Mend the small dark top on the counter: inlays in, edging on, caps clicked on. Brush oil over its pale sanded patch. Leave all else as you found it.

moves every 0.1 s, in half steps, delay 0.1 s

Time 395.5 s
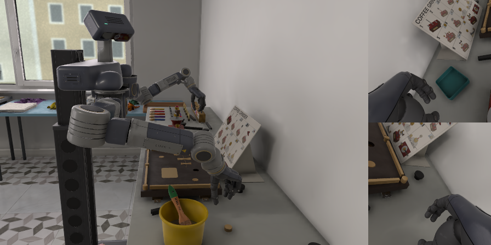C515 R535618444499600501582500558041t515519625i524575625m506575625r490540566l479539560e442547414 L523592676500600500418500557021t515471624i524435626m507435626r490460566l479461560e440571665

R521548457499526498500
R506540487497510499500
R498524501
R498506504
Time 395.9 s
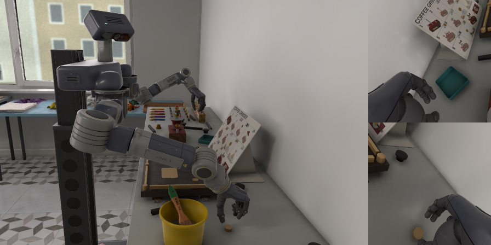C515 R538627438499600500588501547041t515519625i524575625m506575625r490540566l479539560e444551415 L523593676500600500418500557021t515471624i524435626m507435626r490460566l479461560e440572665

hold
hold
hold
hold
R497508499
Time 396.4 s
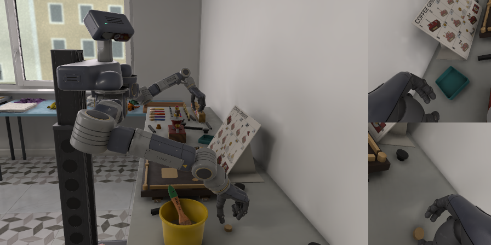C515 R538627438499600500588501547041t515519625i524575625m506575625r490540566l479539560e444551415 L523593676500600500418500557021t515471624i524435626m507435626r490460566l479461560e440572665

R497518499
R497524499502500499500
R497524499t500505500i500496500m500496500
R499522498t500513500i500488500m500488500
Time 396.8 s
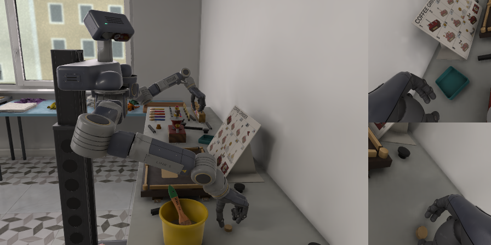C515 R537632438500600501588500547039t515520625i524574625m506574625r490540566l479539560e444554415 L523593676500600500418500557021t515471624i524435626m507435626r490460566l479461560e440572665

R497520499i500488500m500488500
R497512499t501506499i500497500m500497499e503506501
Rt502518494i499492497m499492496r500500498l500501498e507498500
Rt504532486i498485494m499486493r500500497l500500497
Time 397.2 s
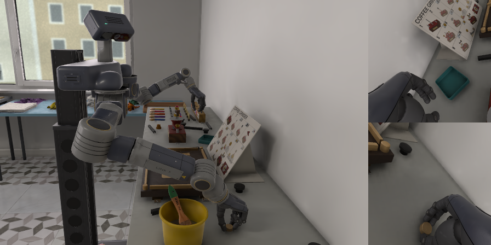C515 R537634438500600500588500547019t515531624i524565625m506565624r490540565l479539559e444556415 L523593676500600500418500557021t515471624i524435626m507435626r490460566l479461560e440572665

Rt504537482i497479492m499481492r500500497l501500497
Rr500500497l501500497
Rr500500497
Rt504534483r500500497l500500498
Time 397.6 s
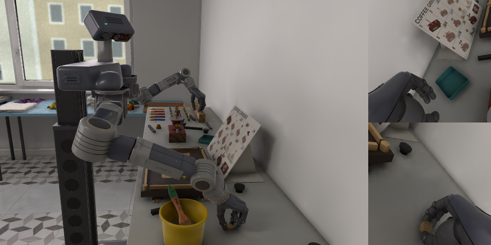C515 R537634438500600500588500547015t515534623i525564625m505563624r490540562l479539556e444556415 L523593676500600500418500557021t515471624i524435626m507435626r490460566l479461560e440572665

Rt503532485i495480493m500484493r500500497l500500498
Rt503529487i496482493m500486493l500501498
Rt503526489i496483494m500487494r500501498l500501498
R498496501t502522491i497485494m501489495l500501498
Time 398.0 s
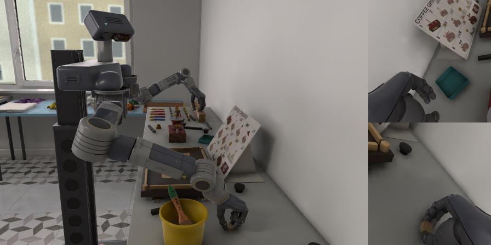C515 R537634438500600500588500547015t515533623i525564625m505563625r490540559l479540553e444556415 L523593676500600500418500557021t515471624i524435626m507435626r490460566l479461560e440572665

R497478502t502521492i497485495m501490496r500501498
R495454508500498500500i498486495r499501499l500501499
R486424524t502523491i497486495r499501499e487444498 Le502502499
R477404544500496500500e482424501
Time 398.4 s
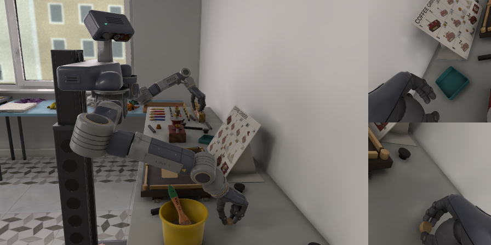C515 R537628440500600501588500548016t515533623i525564625m506563625r490541557l478541551e443553415 L523593676500600500418500557021t515471624i524435626m507435626r490460566l479461560e440572665

R469408565500486500500t502525490i497485495m500488495r500502499e481432504
R466428576500478500500t502526489i497484494e489456504
R469460565500476500500e497484502
R478488545500478500500e502502499
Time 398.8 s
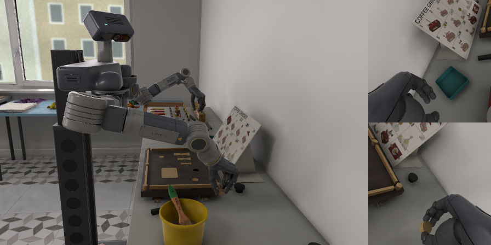C515 R530609455500600500580500559016t515533623i524564625m506563625r490543556l478541551e439538415 L523593676500600500418500557021t515471624i524435626m507435626r490460566l479461560e440572665

R488500523500486500500e504502500
R495500508e502504499
Re502506499
hold
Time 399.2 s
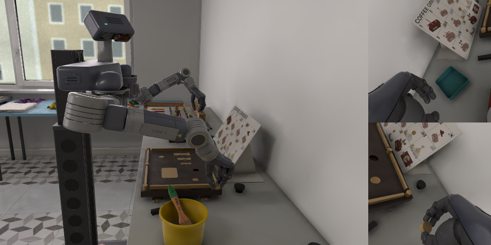C515 R529609458500600500577500564016t515533623i524564625m506563625r490543556l478541551e440539415 L523593676500600500418500557021t515471624i524435626m507435626r490460566l479461560e440572665

B500501500
B500508500
B500521501
B499535501
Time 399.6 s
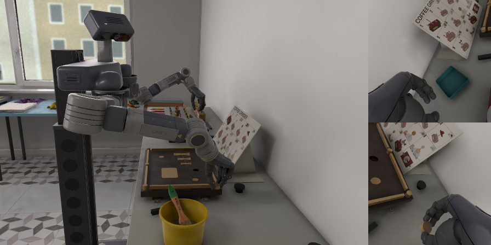C515 R529610461500600500577500564016t515533623i524564625m506563625r490543556l478541551e440539419 L523592678500600501418500557021t515471624i524435626m507435626r490460566l479461560e440572669

B498547501
B498555501
B499557501
B499555500
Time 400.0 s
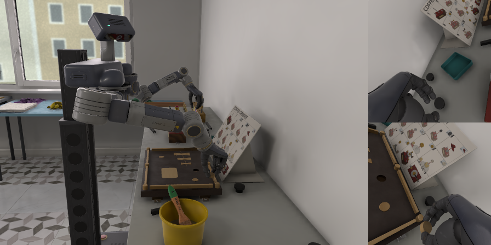C515 R526609483500600500576500565016t515533623i524564625m506563625r490543556l478541551e438539435 L520593700500600500418500557021t515471624i524435626m507435626r490460566l479461560e437572685

B499549500
B499539501
B499526501
B500512500
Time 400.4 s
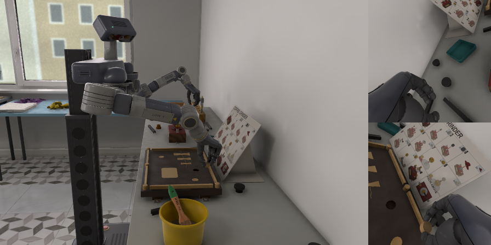C515 R524609504500600499576500565016t515533623i524564625m506563625r490543556l478541551e435539459 L517593721500600499418500557021t515471624i524435626m507435626r490460566l479461560e434572709

hold
hold
hold
hold
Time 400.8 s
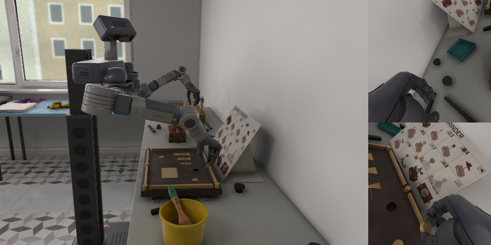C515 R524610503500600500577500564016t515533623i524564625m506563625r490543556l478541551e435540460 L518592720500600500418500557021t515471624i524435626m507435626r490460566l479461560e434572710

hold
hold
Rt503525490i497484494m499487494
hold
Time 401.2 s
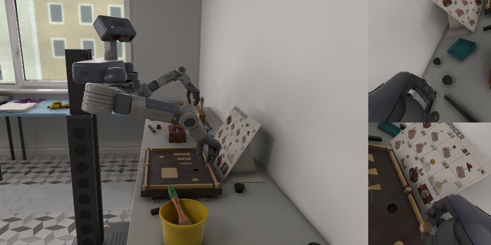C515 R524609504500600500576500565016t515533623i524564625m506563625r490543556l478541551e435539460 L517593721500600500418500557021t515471624i524435626m507435626r490460566l479461560e434572709

hold
R493504511500496500500
R485512530500492500500t503527489i497483494m500487494
R477522551500488500500
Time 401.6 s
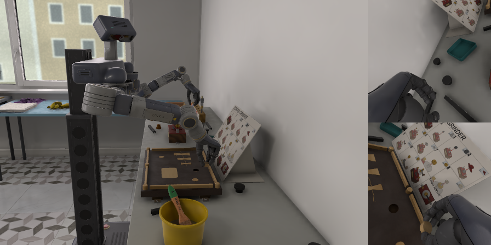C515 R523610505500600500575500566016t515533623i524564625m505563625r490543556l478541551e435540460 L517593721500600500418500557021t515471624i524435626m507435626r490460566l479461560e434572710

R470528564500482500500e519506501
R468532568500480500500e527506503
R472534563502482499500e526510501
R480530544502488499500e522514501
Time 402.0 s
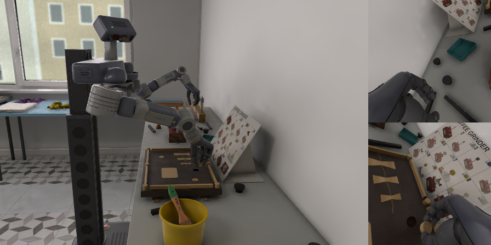C515 R517617519500600500566500575016t515533623i523564625m505563625r490543556l478541551e439541460 L517593721500600500418500557021t515471624i524435626m507435626r490460566l479461560e434572710

R488524523
R493514509500498500500
hold
hold
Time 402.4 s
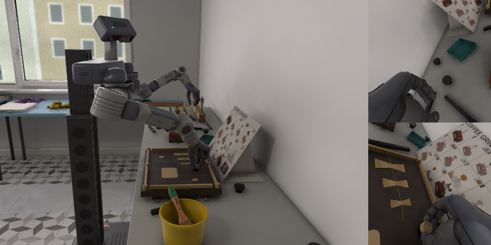C515 R515621524500600500563500578016t515533623i523564625m505563625r490543556l478541551e442543460 L517593721500600500418500557021t515471624i524435626m507435626r490460566l479461560e434572710

hold
R498502497
R498506497
R498506497
R498506497
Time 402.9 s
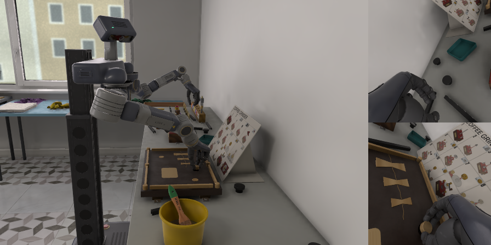C515 R515622524500600500563500578016t515533623i523564625m505563625r490543556l478541551e442544460 L517593721500600500418500557021t515471624i524435626m507435626r490460566l479461560e434572710

R497506499
R498506501
R498506501
R499504498
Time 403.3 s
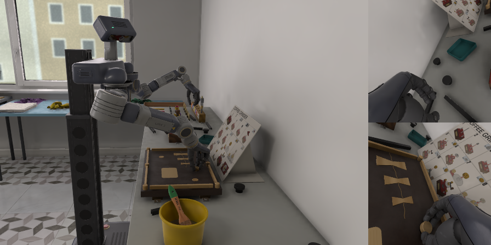C515 R515624523500600500563500578016t515533623i523564625m505563624r490543556l478541551e442545460 L517593721500600500418500557021t515471624i524435626m507435626r490460566l479461560e434572710

hold
hold
Rt501514495i499491497m500493497
R499500498t500501500i500500501m500499500
Rt500499500i500502500m500502500
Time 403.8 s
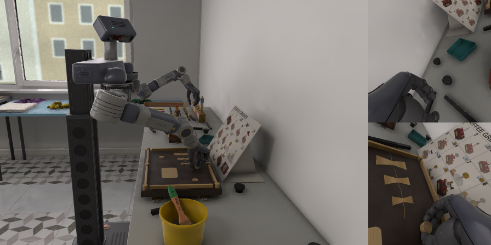C515 R515624523500600500563500578017t514532623i524564625m505563625r490543556l478541551e442545460 L517593721500600500418500557021t515471624i524435626m507435626r490460566l479461560e434572710

Rt500498500i499503500m500503500
R497500499t500497500i499504500m500504500
Rt500493500i500505500m500505500r500499502l500499501
Rt500492500i500506500m501504500r500500504l501497503
